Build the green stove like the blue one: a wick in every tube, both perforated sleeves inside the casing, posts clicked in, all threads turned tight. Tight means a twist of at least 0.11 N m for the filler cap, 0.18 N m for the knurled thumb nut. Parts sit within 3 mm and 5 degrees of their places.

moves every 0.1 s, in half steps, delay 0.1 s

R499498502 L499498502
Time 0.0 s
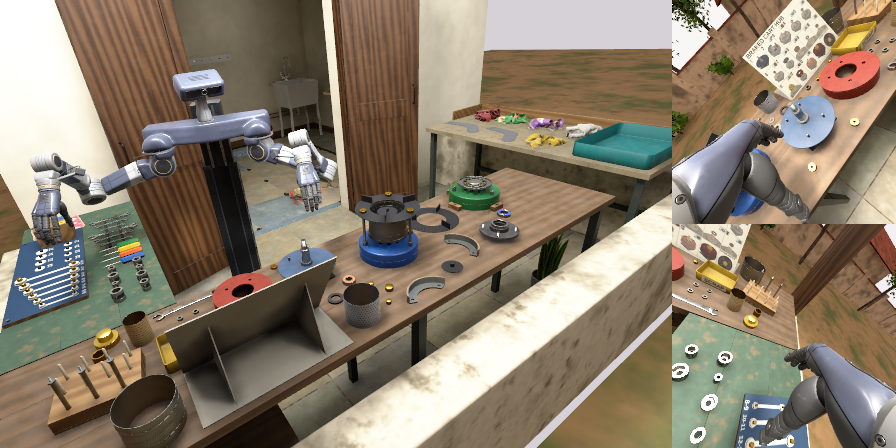C527 R260627530500600500521500402096t515488623i521606624m504606625r487607622l472604602e236624614 L460639574500600499479501598096t515512623i521394624m504394625r487393622l472396602e476639655

R499494502 L499494502
R501480502e501482498 L501480502e501482498
R501462502e501464498 L501464502e500466500
R501450502e501454498 L499452502e501454498
R499448504e501452496 L499448504e501452496
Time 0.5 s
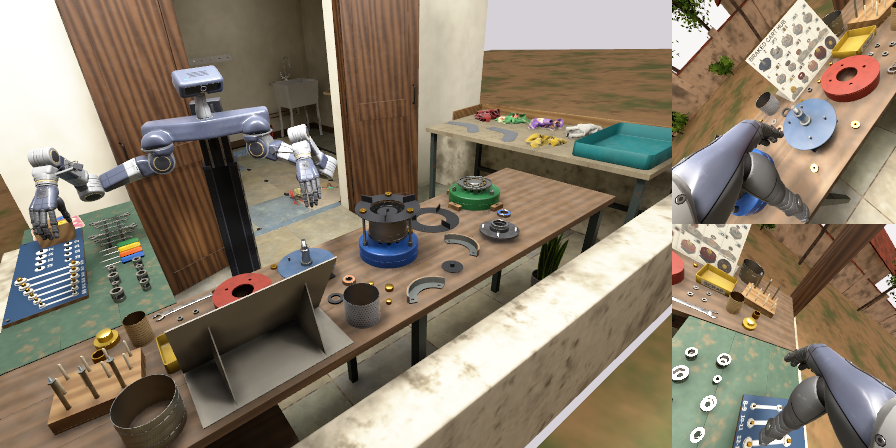C527 R260620530500600500521500402096t515488623i521606624m504606625r487607622l472604602e236617613 L460632574500600500479501598096t515512623i521394624m504394625r487393622l472396602e476632654

R499452502e501454498 L499450502e501454498
R499460502e500458500 L501460502e499460502
R501472502e501470502 L501474502e497470505
Re502488501
R499498502 L499498502
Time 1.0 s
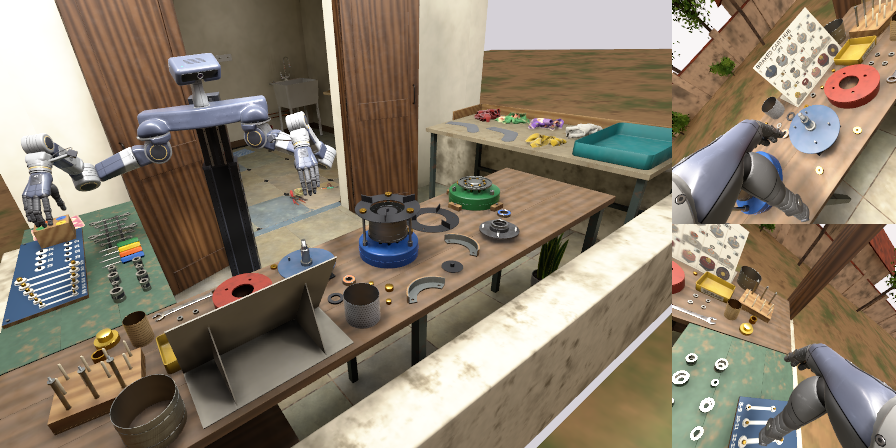C527 R260611530500600500521500402096t515488623i521606624m504606625r487607622l472604602e236608614 L460623574500600499479501598096t515512623i521394624m504394625r487393622l472396602e476622655

hold
hold
hold
B501500501
B507502506
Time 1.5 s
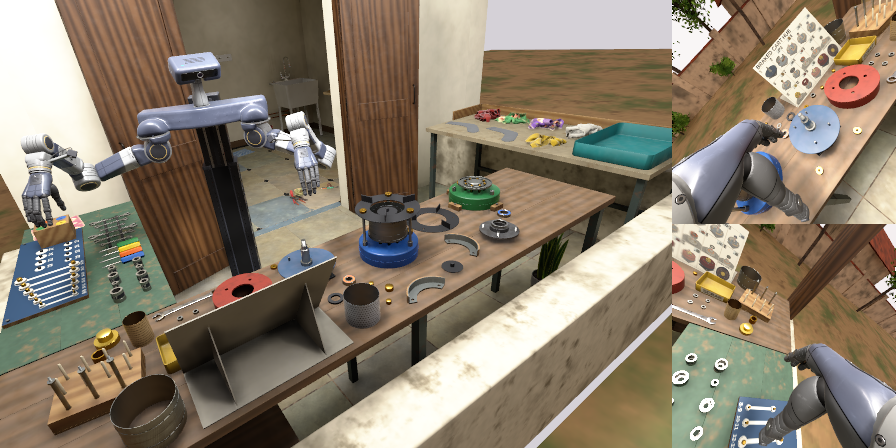C527 R260611530500600500521500402096t515488623i521606624m504606625r487607622l472604602e236608613 L460623574500600499479501598096t515512623i521394624m504394625r487393622l472396602e476623655

B516505513
B527508522
B536511529
B544513536
B550515540
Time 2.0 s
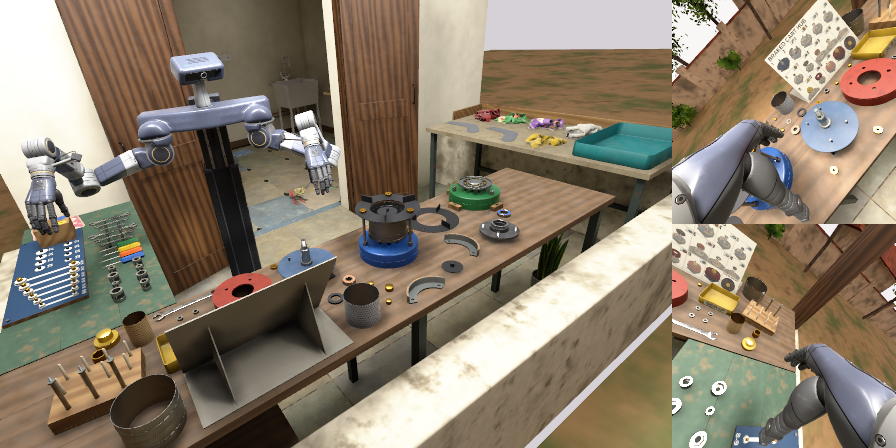C527 R281611508500600500530500405096t515488623i521606624m504606625r487607622l472604602e250608589 L476623570501600500470501595096t515512623i521394624m504394625r487393622l472396602e485623652

B553517544
B554518545
B554517545
B553516544
B549515541
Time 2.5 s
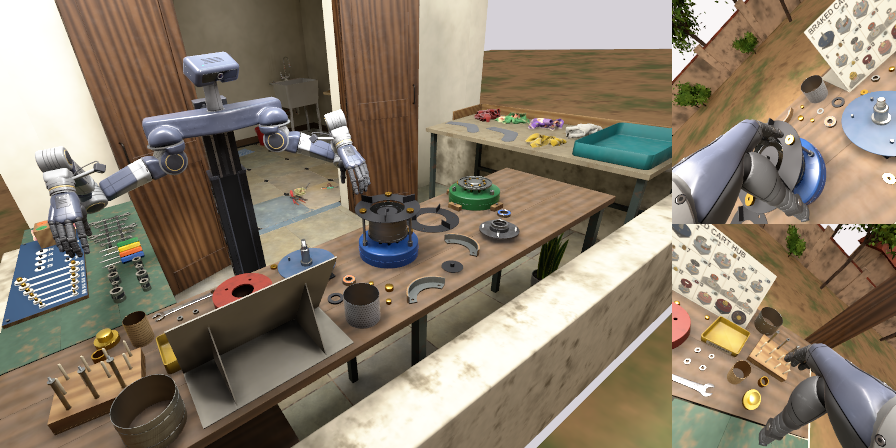C527 R326611473500600500545500411096t515488623i521606624m504606625r487607622l472604602e282608547 L508623566500600500455500589096t515512623i521394624m504394625r487393622l472396602e503623648

B543513535
B535511529
B526508522
B517505514
hold
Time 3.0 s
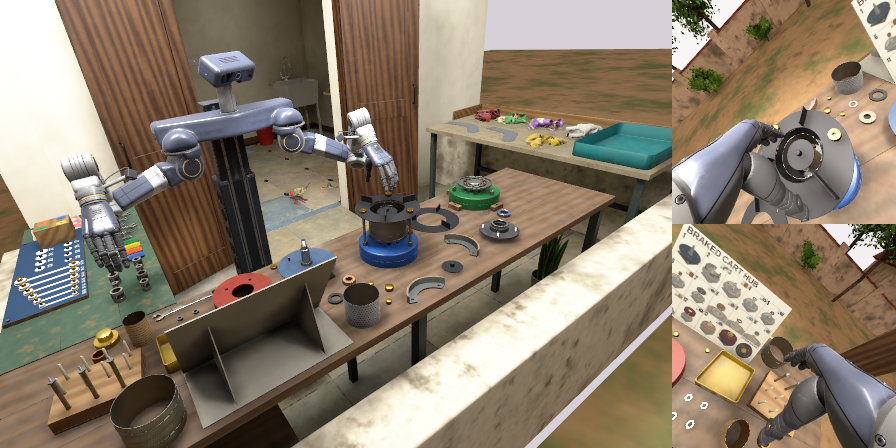C527 R355611455499600500554500416096t515488623i521606624m504606625r487607622l472604602e303608525 L528623567500600500446500584096t515512623i521394624m504394625r487393622l472396602e513623648

hold
hold
hold
hold
hold
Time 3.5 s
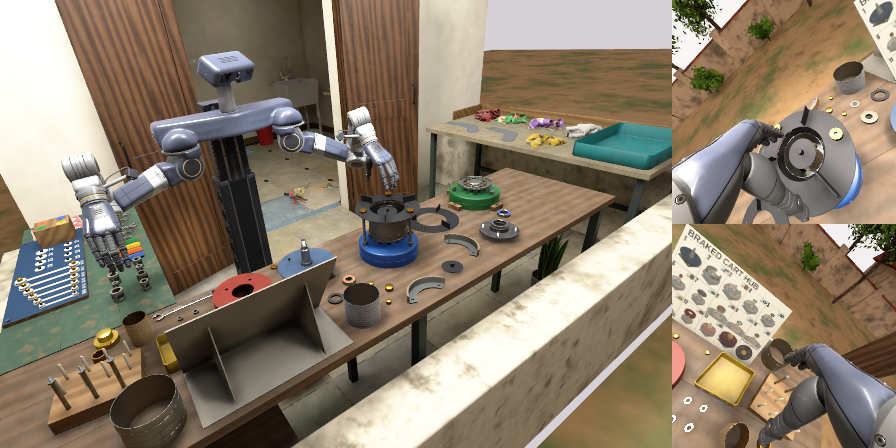C527 R355611455500600500554500416096t515488623i521606624m504606625r487607622l472604602e304608525 L527623567501600500446501584096t515512623i521394624m504394625r487393622l472396602e513623648

hold
hold
hold
Rm500499500
Ri498500500m500485500r500492501l500499501
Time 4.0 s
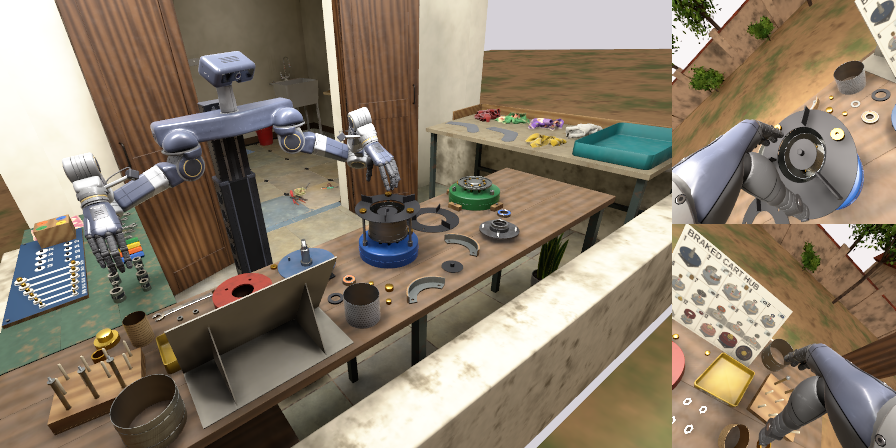C527 R355611455500600500554500416096t515488623i521606624m504606625r487607622l472604602e304608525 L527623567501600500446501584096t515512623i521394624m504394625r487393622l472396602e513623648

R502500501i496500500m500453485r500462496l502480507
Ri495500500m501446465r502438471l505448498
Rm502461454r503449450l507439471 L499500502
Ri498500500m502484466r503477453l505462452
Rl502489465
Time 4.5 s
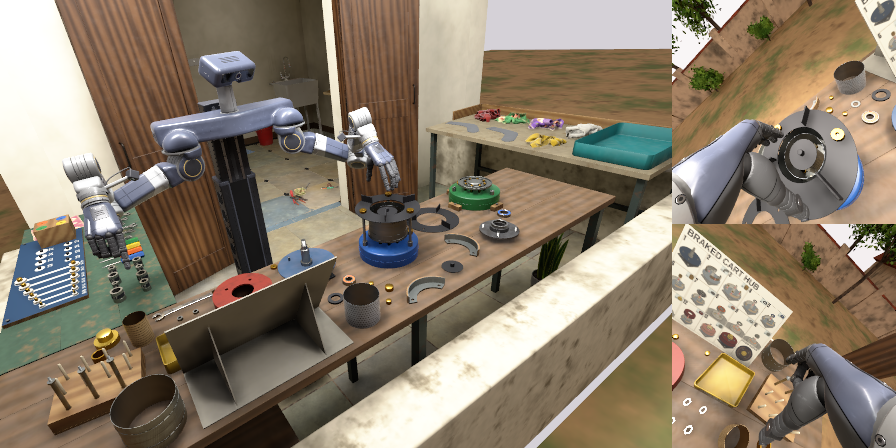C527 R355611455500600500554500416072t515488623i516604624m506545579r490540575l479538576e304608525 L527623567501600500446501584096t515512623i521394624m504394625r487393622l472396602e513623648

Rr500500492l500501484
hold
R497512497500498500500t500508501i500492501r500500499l500500497
R492534490500494500500t500512502i500489502
R486554476500492500500t500513501i500487501
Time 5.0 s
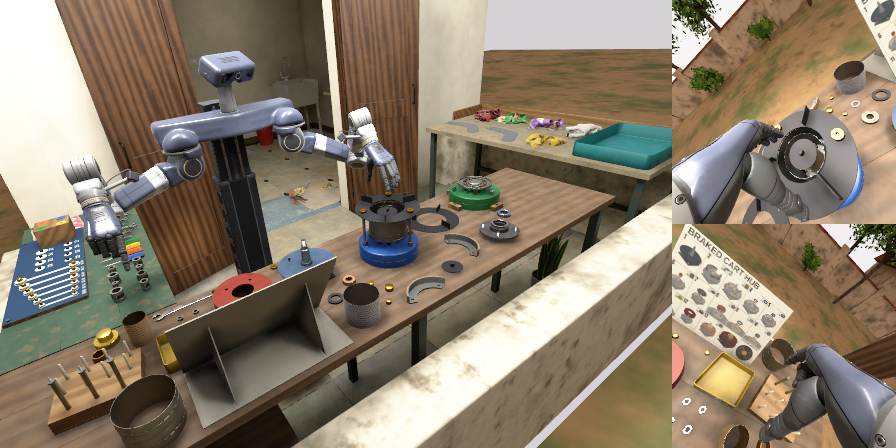C527 R355615454500600500556500417060t515495624i515598625m506543575r490540567l478539560e304610525 L527623567501600500446501584096t515512623i521394624m504394625r487393622l472396602e513623648

R477566461500488500500t500512500i500487500
R474568452498486499500t500510500i500489500
R473564447498486499500t500511500i500489500
R476568456500484500500t500511500i500488500e515514491
R485582471500486500500t500509500i500488500e512524501
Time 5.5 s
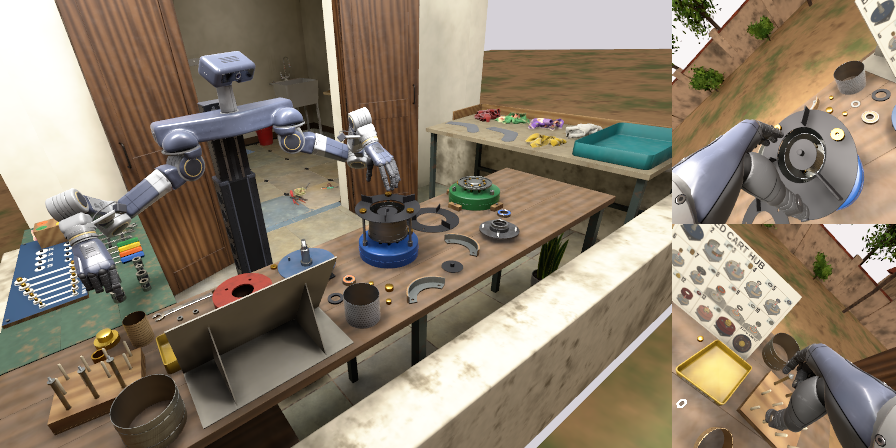C527 R348633441500600501566500425033t515513625i515578626m506543575r490540566l478539560e308617524 L527623567501600500446501584096t515512623i521394624m504394625r487393622l472396602e513623648

R490592483498486499500t500509500i500488500e513536506
R491594487498486499500t500509500i500495500
R492582490498490499500t500510500i500494500
R494564492498492501500t500505498i500492498m500500499r500500499
R497542495499494502500t502524492i504472490m500500497r500500497l501501498
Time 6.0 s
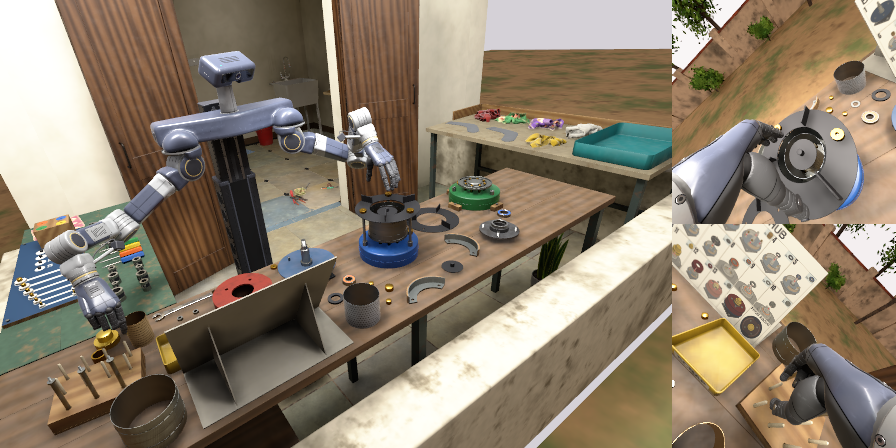C527 R346656437500600500574500433012t515527624i515565625m506543574r490540566l478539560e312626525 L527623567501600500446501584096t515512623i521394624m504394625r487393622l472396602e513623648

R498518499t500506499i500494499m500501500r499500500l501500500
R500502500t502521493i503484493m500500499r500500499l500500499
R499498502498500499500t499492503i498514504m500500502r500500501l500500501
Rt499490503r500500501
hold
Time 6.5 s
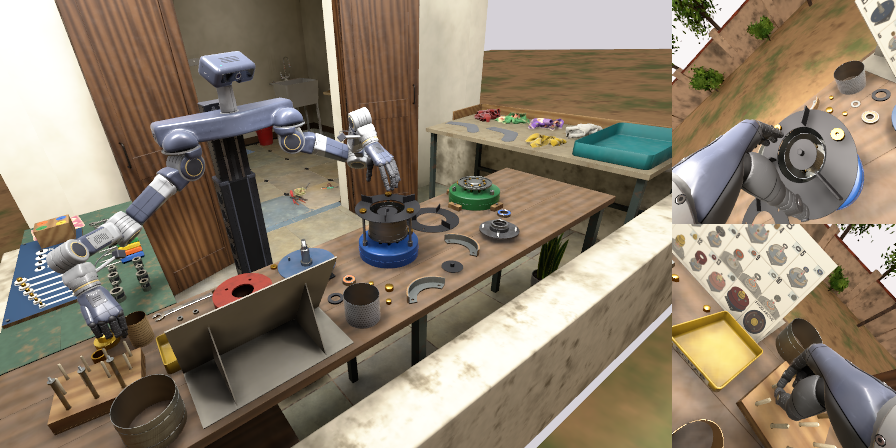C527 R346659437500600500575500434003t515534623i516560624m507543574r490540566l479539559e313627525 L527623567501600500446501584096t515512623i521394624m504394625r487393622l472396602e513623648

hold
hold
hold
R499496504
hold
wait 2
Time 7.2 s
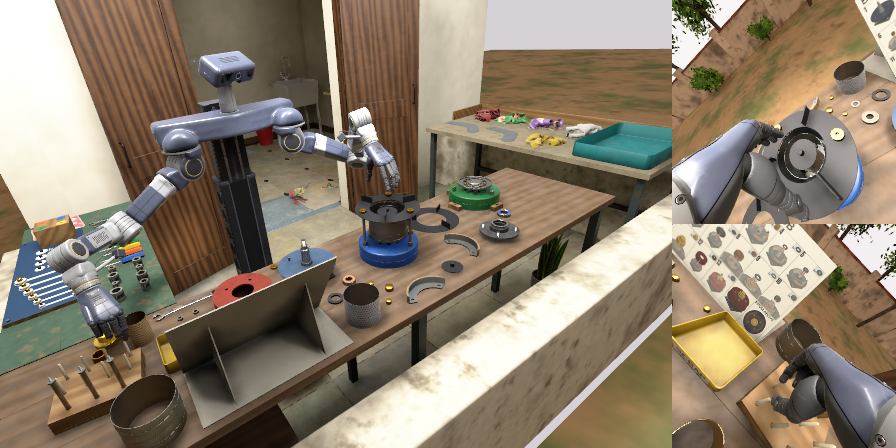C527 R346659437500600500575500434010t515529624i516564625m507543575r490540566l479539559e312627525 L527623567501600500446501584096t515512623i521394624m504394625r487393622l472396602e513623648

R492508508
R484520512
R487528509
R495528505
R499528504
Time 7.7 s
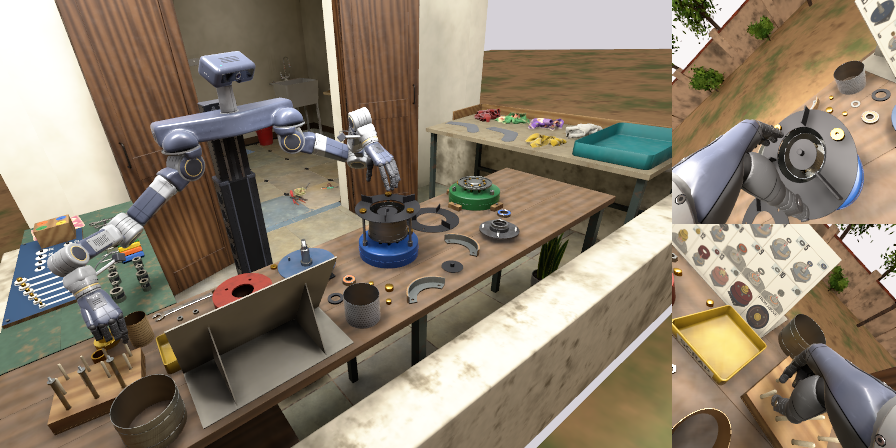C527 R344664438500600500575500434010t515529624i516564625m507543575r490540566l479539559e312630528 L527623567501600500446501584096t515512623i521394624m504394625r487393622l472396602e513623648

R499526502
R499514502
R499504502
hold
hold
hold
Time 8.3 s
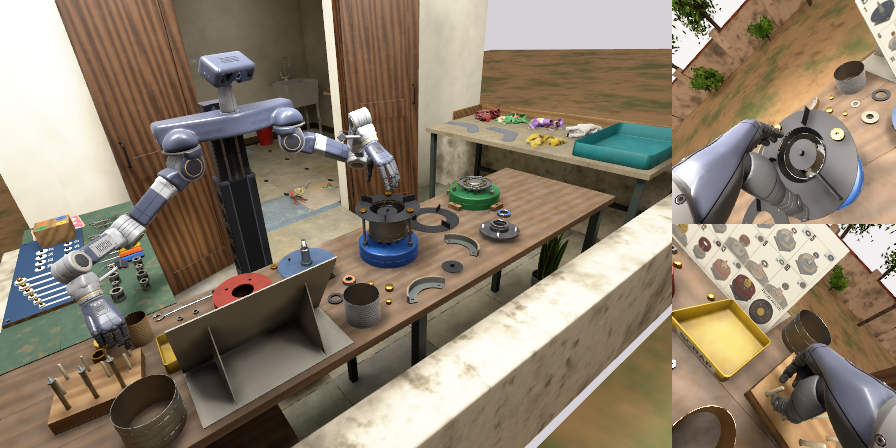C527 R344668438500600500575500434010t515529624i516564625m507543575r490540566l479539559e313631528 L527623567501600500446501584096t515512623i521394624m504394625r487393622l472396602e513623648

Rt500505500i500497500
hold
Ri500496500
Rt500504500i500496500
Rt500504500i500496500
Rt500504500i501496500
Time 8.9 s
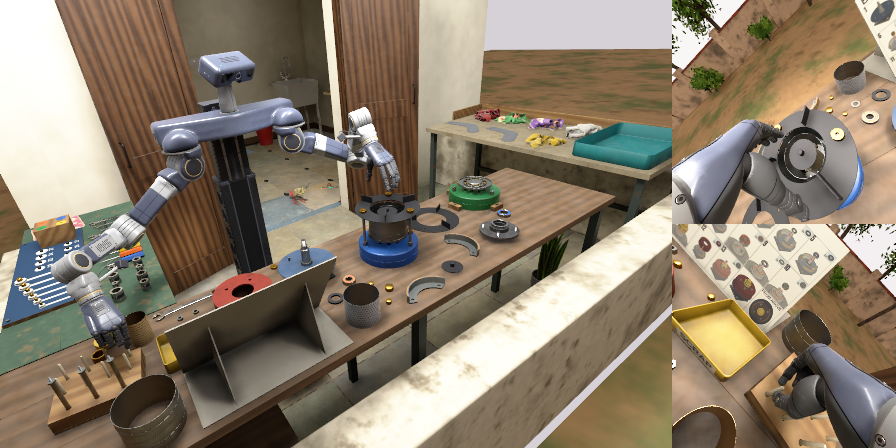C527 R344668438500600500575500434000t515536624i516559625m507543575r490540566l479539559e313631528 L527623567501600500446501584096t515512623i521394624m504394625r487393622l472396602e513623648

Rt500504500i501496500
Ri500497500
Rt500503499i500497499m500500499r500500499
Rt500505498i500495498m500500497r500500497l500500497
Rt500507498i501493498
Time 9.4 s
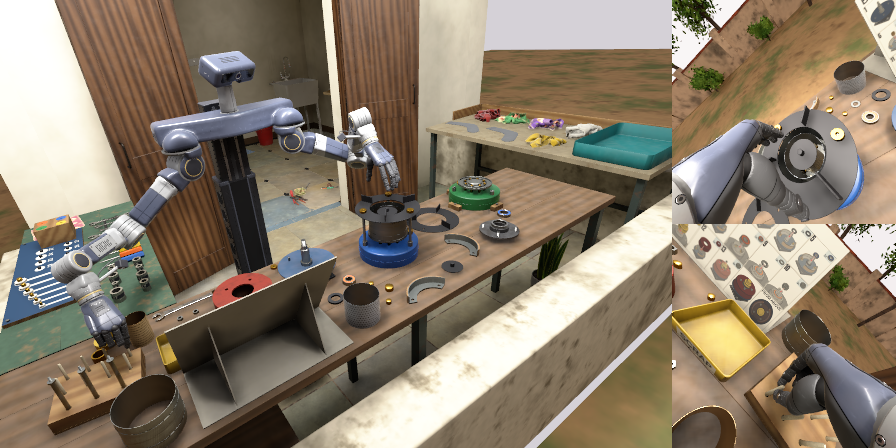C527 R344668438500600500575500434000t515538624i516557625m507544573r490540565l479539559e313631528 L527623567501600500446501584096t515512623i521394624m504394625r487393622l472396602e513623648

Rm500500497r500500497
Rm500500497r500500497l501501498
Rt501506498m500500497l501501498
Rm500500497r500501498l500501498
R499486502e493488496
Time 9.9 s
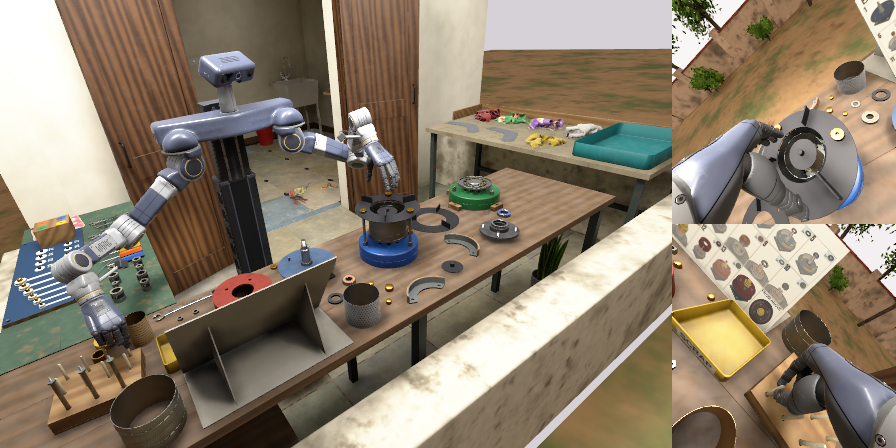C527 R344668438500600500575500434000t515539624i516556626m507544569r490540561l479540555e313631528 L527623567501600500446501584096t515512623i521394624m504394625r487393622l472396602e513623648

R499462502
R499442502m500500498r500501499
R499436502
R499430502
R501420502
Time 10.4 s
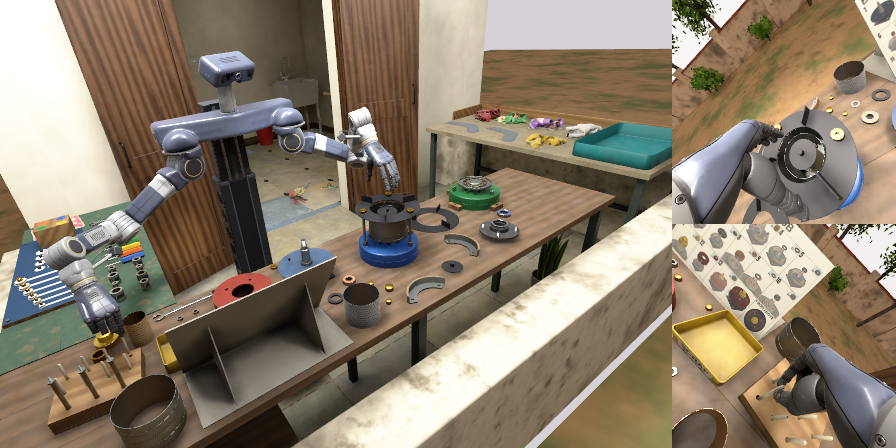C527 R343654438500600500575500434000t515538624i516556626m507544566r490541559l478541554e310625526 L527623567501600500446501584096t515512623i521394624m504394625r487393622l472396602e513623648

R501408502e491450481
R499400502e491442479
R499406504e495446478
R499424502
R499452502
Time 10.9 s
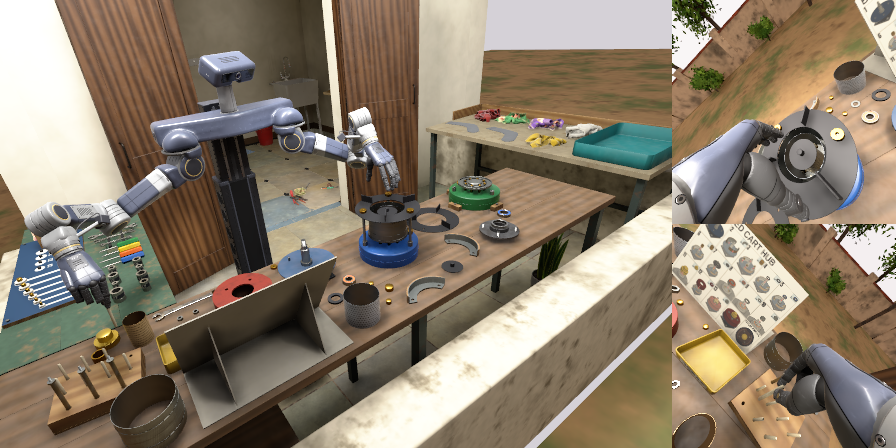C527 R343630438500600500575500434000t515538624i516556626m507544566r490541559l478541554e309612521 L527623567501600500446501584096t515512623i521394624m504394625r487393622l472396602e513623648

R499478502
hold
R499498502
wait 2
B500501500
B499506500
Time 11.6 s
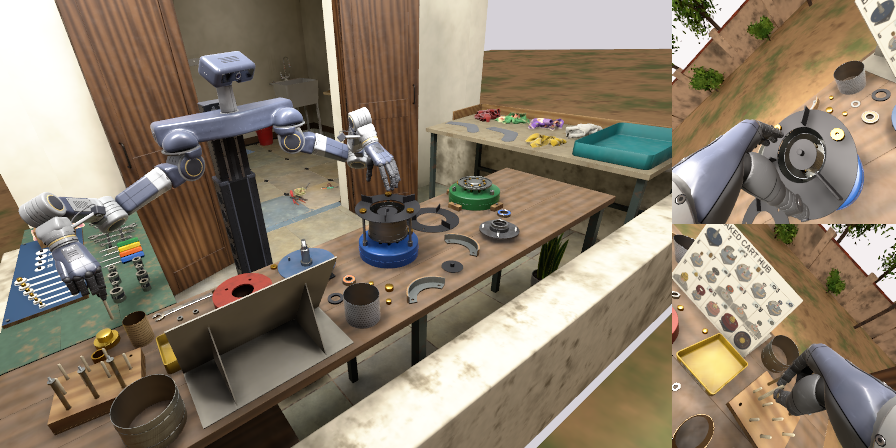C527 R344627438500600500575500434000t515538624i516556626m507544566r490541559l478541554e309611521 L527623567501600500446501584096t515512623i521394624m504394625r487393622l472396602e513623648

B498512500
L503500505 B497519500
B496525501
B495531501
B494536500
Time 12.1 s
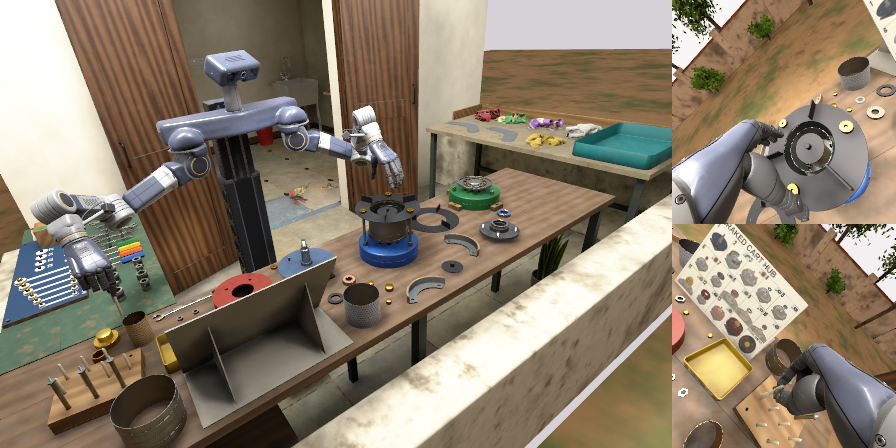C527 R351628444500600500575500434000t515538624i516556626m507544566r490541559l478541554e317611528 L534623573501600500446501584096t515512623i521394624m504394625r487393622l472396602e522623656

B494541500
B493546500
B492551501
B491556501
B491560501
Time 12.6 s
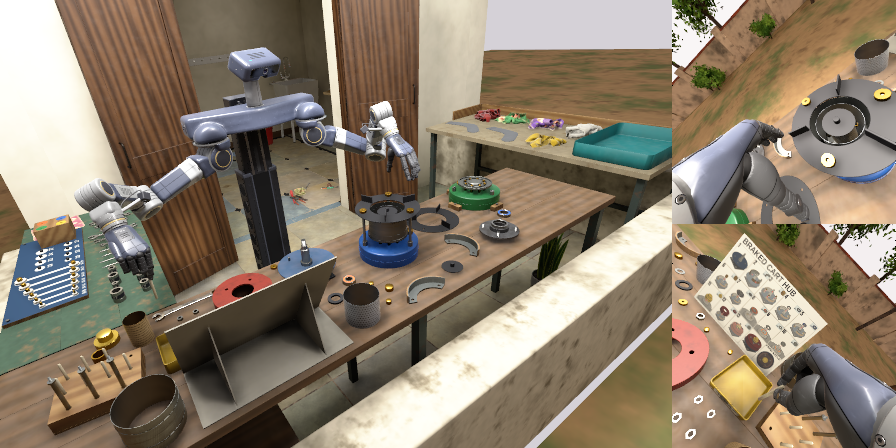C527 R370628461500600500575500434000t515538624i516556626m507544566r490541559l478541554e337611545 L553623589501600500446500584096t515512623i521394624m504394625r487393622l472396602e541623673

B490563500
B489566500
B489568501
B489570501
B489571501
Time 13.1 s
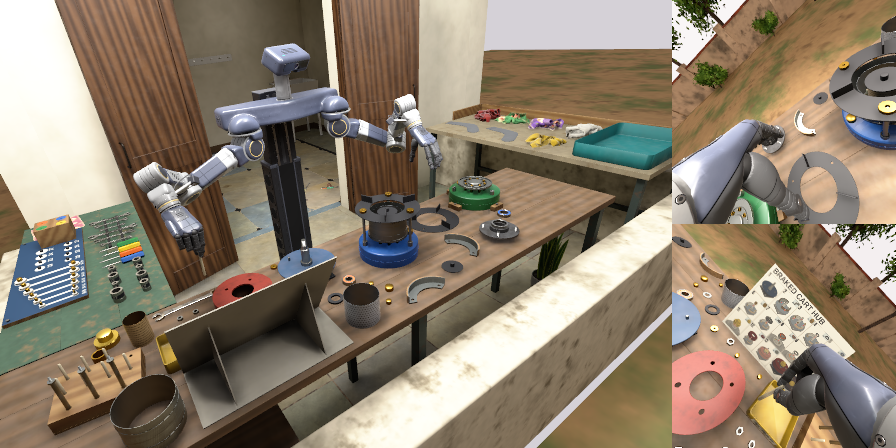C527 R397628485500600500575500434000t515538624i516556626m507544566r490541559l478541554e365611570 L580623614501600500445501584096t515512623i521394624m504394625r487393622l472396602e569623698

B489572500
B489572501
B489572501
B489571501
B489570500
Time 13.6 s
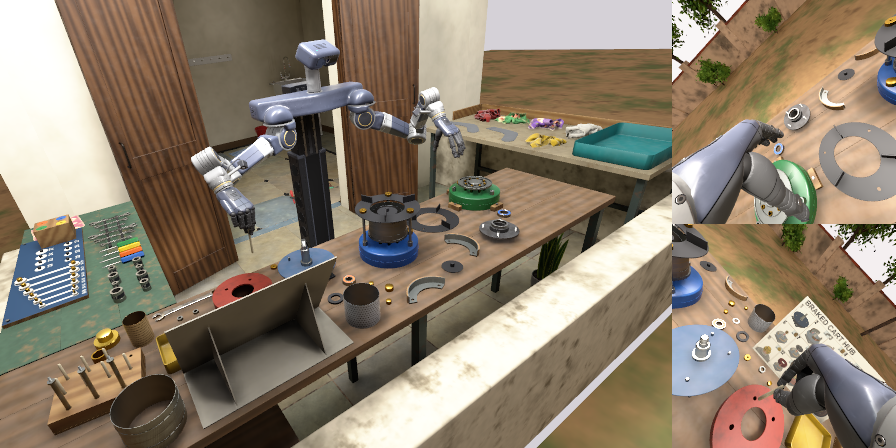C527 R427627511500600500575500434000t515538624i516556626m507544566r490541559l478541554e395611596 L610623641501600500445501584096t515512623i521394624m504394625r487393622l472396602e598623725

B489568500
B490565501
B490561501
B491558501
B492554500
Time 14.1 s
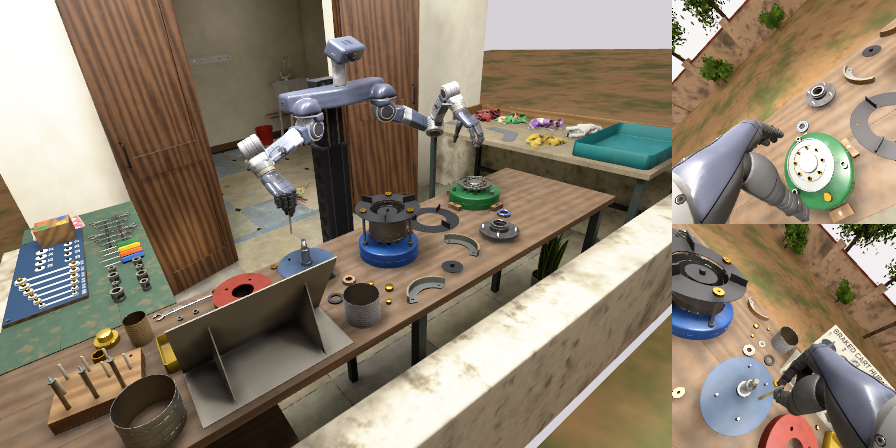C527 R455627535500600500575500434000t515538624i516556626m507544566r490541559l478541554e421611619 L637623666500600500445501584096t515512623i521394624m504394625r487393622l472396602e625623749

B492550500
B493545500
B494540501
B495534501
B495529500
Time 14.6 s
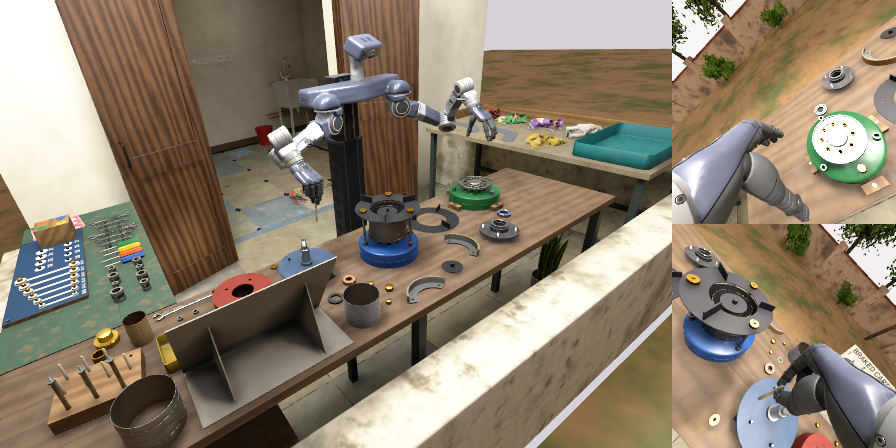C527 R474627552500600500576500434000t515538624i516556626m507544566r490541559l478541554e439611635 L656623683500600500445501583096t515512623i521394624m504394625r487393622l472396602e642623765

B496523500
B497516500
B499510500
hold
hold
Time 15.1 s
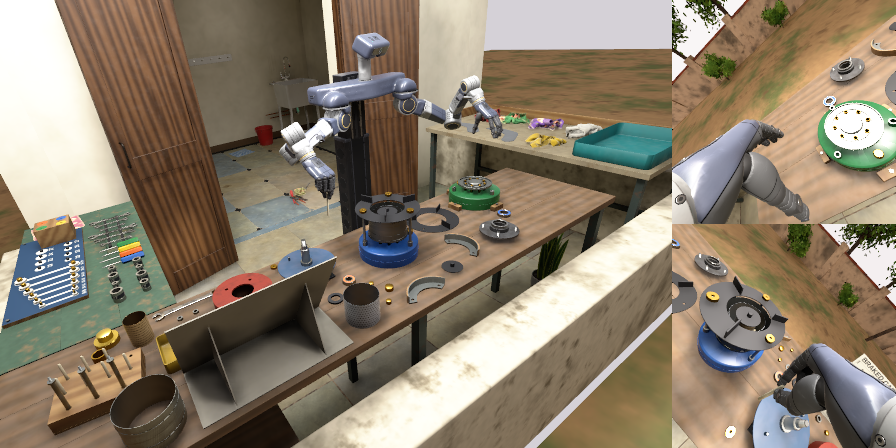C527 R481627559500600499576500434000t515538624i516556626m507544566r490541559l478541554e445611641 L663623690500600499445501583096t515512623i521394624m504394625r487393622l472396602e648623770

hold
hold
hold
hold
hold
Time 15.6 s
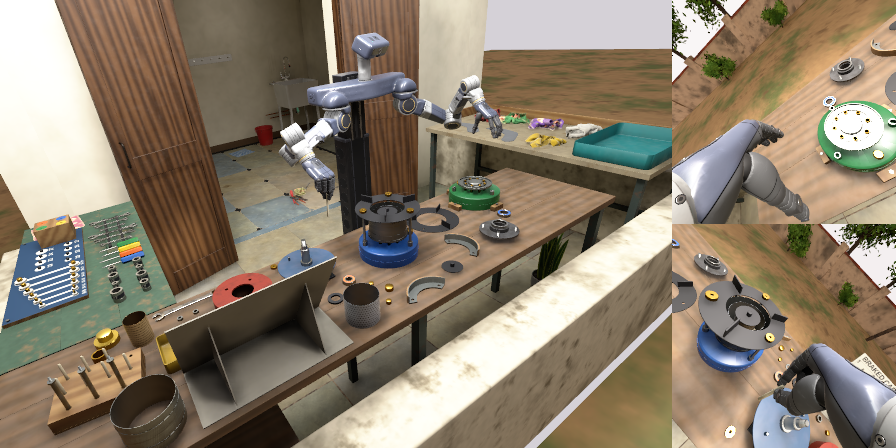C527 R481627558500600500576500434000t515538624i516556626m507544566r490541559l478541554e445611641 L663623689501600500445501583096t515512623i521394624m504394625r487393622l472396602e648623770

hold
hold
R519478515 L499482520500502500500
R540456527500502500500 L501468544500504500500
R560442541498504499500 L503464567500506500500e493480548
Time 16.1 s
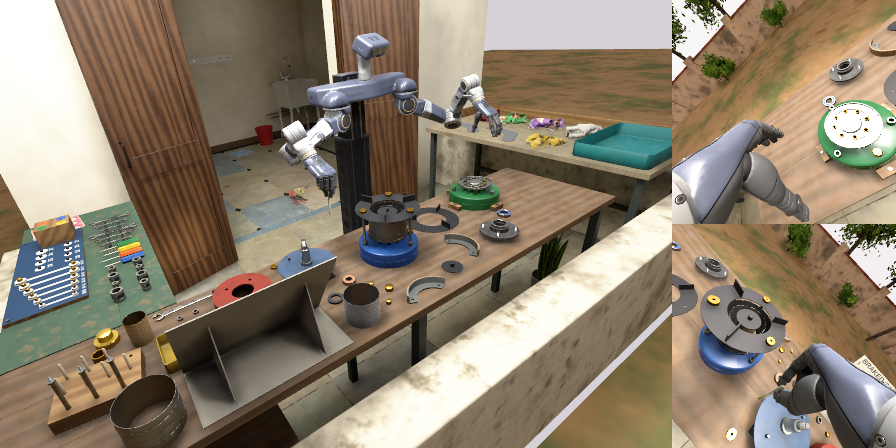C527 R485623561500600500575500434000t515538624i516556626m507544566r490541559l478541554e445610640 L663620693501600500446500584096t515512623i521394624m504394625r487393622l472396602e648621772

R574438549498504499500 L503470582500508500500e484472574
R583444553501504498500 L501482589500508500500e470478589
R587458554501504498500 L502498587499506502500e460498578
R591474555501504498500 L501506573499506502500e463514554
R592486558500504500500 L501508552e470520533
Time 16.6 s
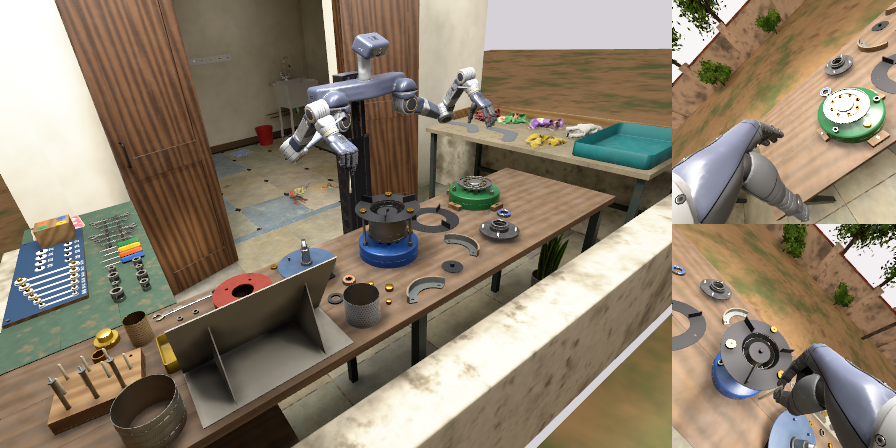C527 R507611575501600499572498431000t515539624i516556626m507544566r490541559l478541554e447607638 L664616715500600500452501588096t515512623i521394624m504394625r487393622l472396602e640619792

R594494558500504500500 L499506527
R594498558501504498500e526496480 L499502510502502501500
R592500558501504498500e529488477
R592498558500504500500 L499498502500500500500
R594498560499504498500
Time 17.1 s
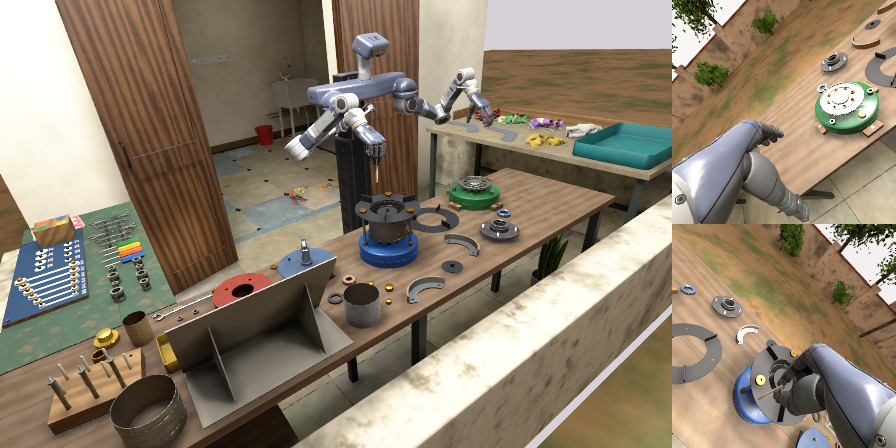C527 R533610590501600498570498428000t515539624i516556626m507544566r490541559l478541554e455605632 L664617718500600500453500588096t515512623i521394624m504394625r487393622l472396602e638621794

R594498560499504498500
R592498558501504498500e558478468
R592500558501504498500e564470469 L498500501
R594500560500504500500
R594498560500504500500
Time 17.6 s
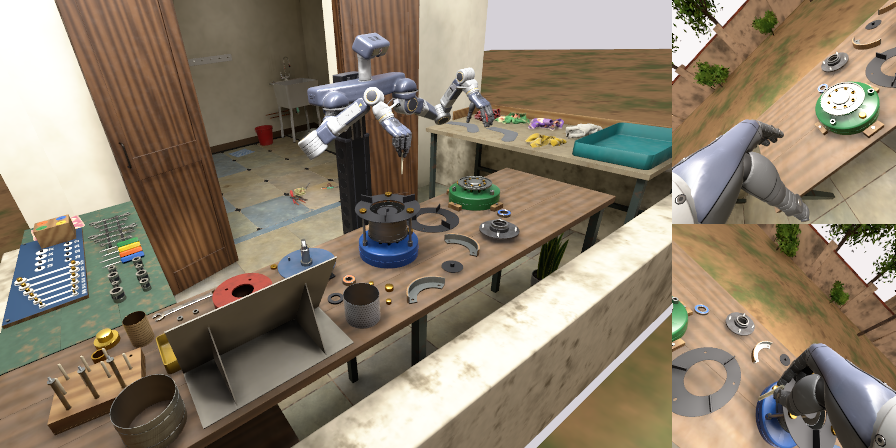C527 R559610606501600498567497426000t515539624i516556626m507544566r490541559l478541554e472598623 L664617718500600500453500588096t515512623i521394624m504394625r487393622l472396602e638621794

R592498558499504498500
R592500558499504498500e595474486
R592500558498504499500e595466492
R592500558498504499500
R592504558501504498500
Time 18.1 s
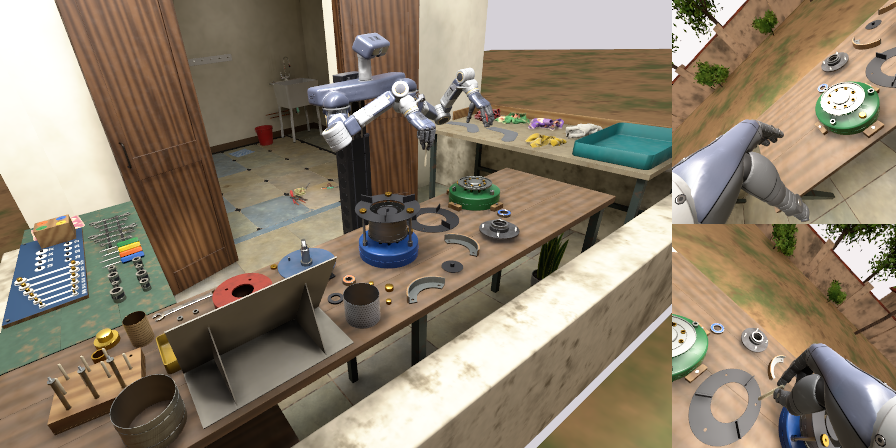C527 R585610622502600496564496423000t515539624i516556626m507544566r490541559l478541554e498591620 L664617718500600500453500588096t515512623i521394624m504394625r487393622l472396602e638621794

R592508560501504498500
R588516557499504498500e596490521
R586524556499504498500e592492529
R585534554499504498500e588500534
R585540554498504499500e585506539
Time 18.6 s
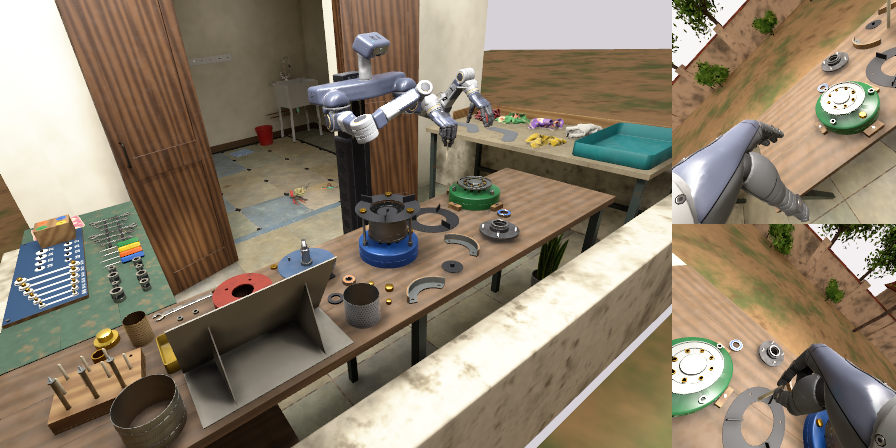C527 R610616637502600496561495421000t515539624i516556626m507544566r490541559l478541554e525589627 L664618718500600500453500588096t515512623i521394624m504394625r487393622l472396602e638621794

R585542554501504498500
R583544553501504498500
R581544553499504498500
R581544553499504498500e576512566
R581544553499504498500e572508571
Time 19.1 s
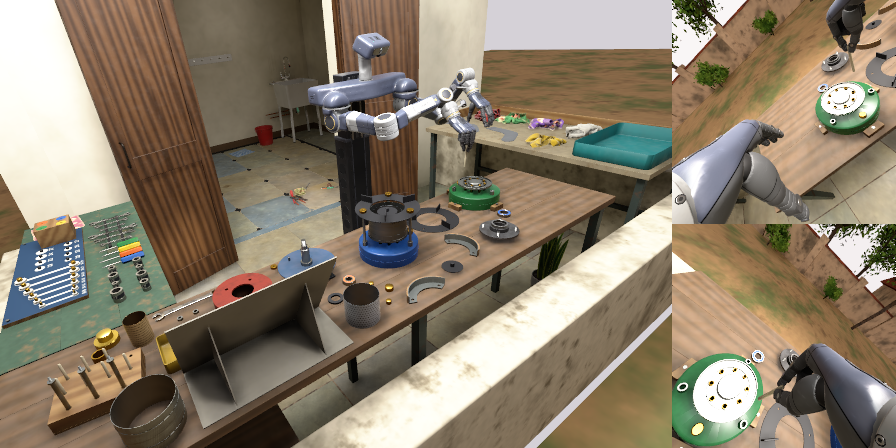C527 R634628652502600496558495418000t515539624i516556626m507544566r490541559l478541554e547592642 L664617718500600500453500588096t515512623i521394624m504394625r487393622l472396602e638621794

R578542550499504498500
R565536542
R548526531499502498500
R525512515
R507502504
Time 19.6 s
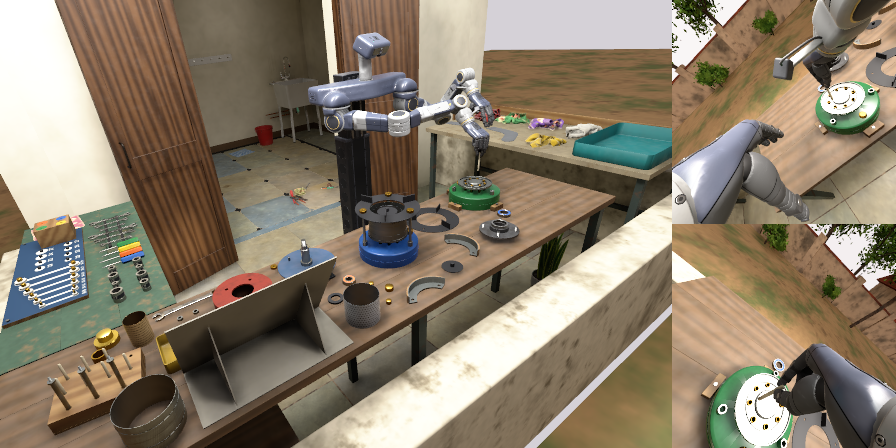C527 R650637661503600495555494417000t515539624i516556626m507544566r490541559l478541554e559595658 L664617718500600500453500588096t515512623i521394624m504394625r487393622l472396602e638620794

R498498499
hold
hold
hold
hold
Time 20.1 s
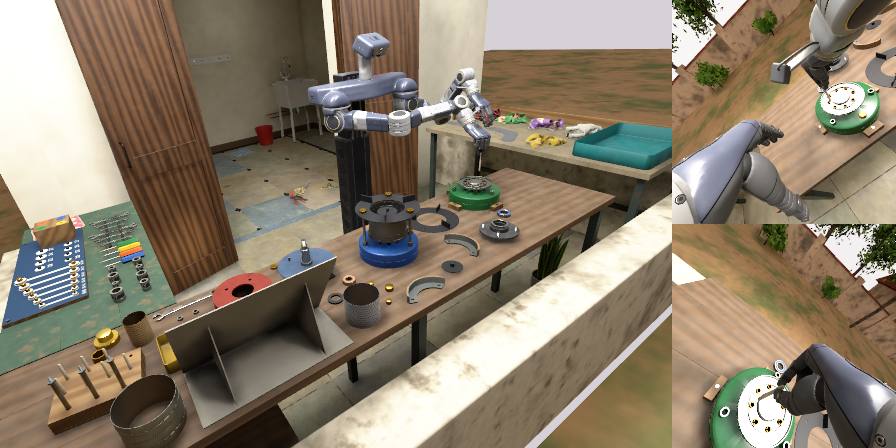C527 R651637661504600495555494417000t515539624i516556626m507544566r490541559l478541554e559595659 L664617718500600500453500588096t515512623i521394624m504394625r487393622l472396602e638620794

hold
R492498498 L494496500
L493496502
hold
hold
hold
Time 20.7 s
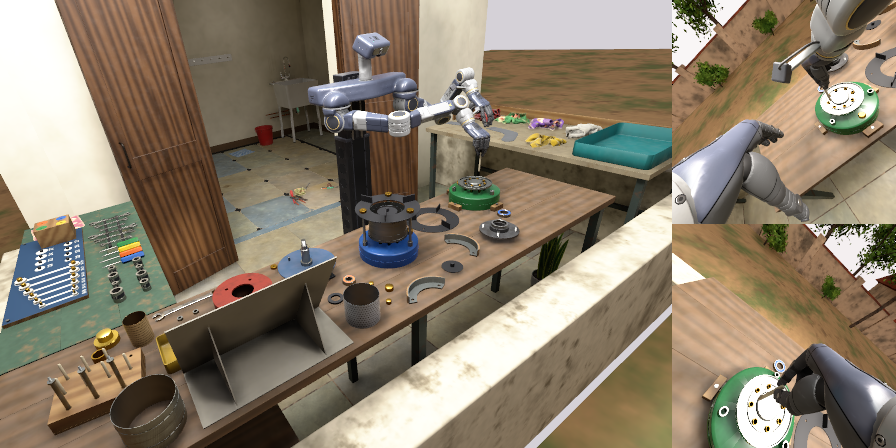C527 R650637661504600495555494417000t515539624i516556626m507544566r490541559l478541554e559595658 L663617719500600500453500588096t515512623i521394624m504394625r487393622l472396602e638620794

R494516500
R490532499
R492536500
R494530500
R496526501e498508499
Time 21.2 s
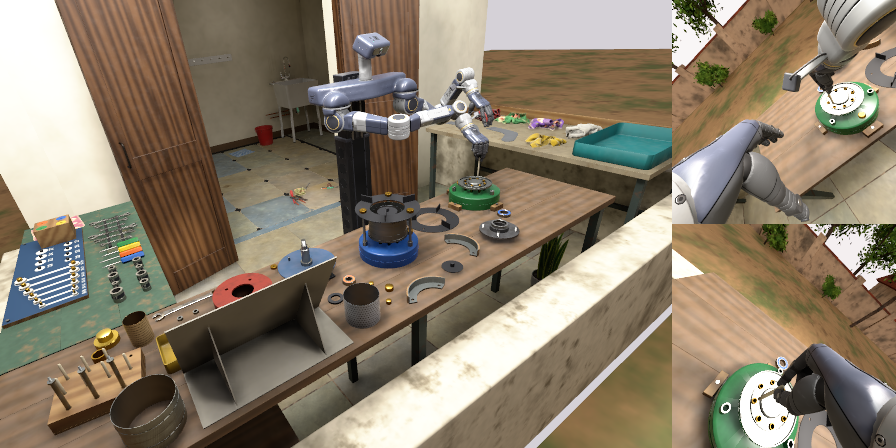C527 R649644661504600495556494417000t515539624i516556626m507544566r490541559l478541554e558599657 L663617718500600500453500588096t515512623i521394624m504394625r487393622l472396602e638620794

R496522501
R498510499
R496510499
hold
hold
